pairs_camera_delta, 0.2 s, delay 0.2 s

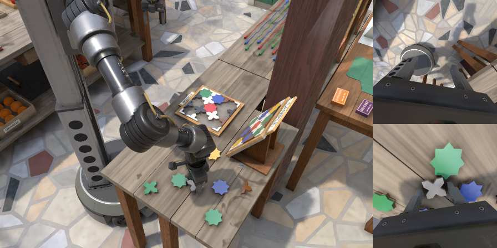R 34 226 1215, 0 66 75, -36 -70 62, 60. L -167 -538 1671, 0 67 75, 99 9 -7, 80. Base. Camera 1879, 0 -66 -75

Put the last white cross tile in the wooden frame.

R: position x=+0 y=+0 z=+0 grip=-24 | L: position x=+0 y=+0 z=+0 | base forward=+0 left=+0 turn_left=+0.0
